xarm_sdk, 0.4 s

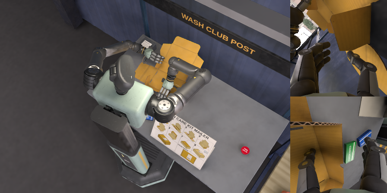R 360 -73 57, -49 7 -87, -87 5 50, 126, tips 0 -73 146, 23 74 147, 0 74 147, -23 74 147. L 612 79 110, 7 -97 -22, 72 20 -67, 44, tips 0 32 145, 23 -30 146, 0 -30 147, -23 -30 146. Base. Camera -398 -545 1864, 34 30 -89, 48 -87 -11
right.set_servo_cartesian([359.5, -72.8, 56.5, 150.3, 2.3, -94.3])
right.set_gripper_position(850)
right.move_thumb(0.0, -73.4, 145.7)
right.move_index(23.0, 73.7, 146.9)
right.move_middle(0.0, 74.0, 146.8)
right.move_ring(-23.0, 74.4, 146.8)
left.set_servo_cartesian([612.4, 78.7, 110.4, -107.9, 45.3, 171.3])
left.set_gripper_position(296)
left.move_thumb(0.0, 31.6, 145.0)
left.move_index(23.0, -30.1, 146.5)
left.move_middle(0.0, -30.0, 146.6)
left.move_ring(-23.0, -29.8, 146.4)
base.move(0.0, 0.0, 0.0)

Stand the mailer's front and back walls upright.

right.set_servo_cartesian([357.3, -72.9, 43.4, 149.6, 2.4, -94.3])
right.move_thumb(0.0, -77.8, 144.4)
right.move_index(23.0, 74.1, 147.0)
right.move_middle(0.0, 73.8, 146.9)
right.move_ring(-23.0, 74.5, 147.0)
left.set_servo_cartesian([618.5, 79.2, 101.4, -106.7, 44.9, 172.3])
left.set_gripper_position(297)
left.move_thumb(0.0, 31.5, 145.1)
left.move_index(23.0, -30.3, 146.5)
left.move_middle(0.0, -30.2, 146.6)
left.move_ring(-23.0, -30.1, 146.3)
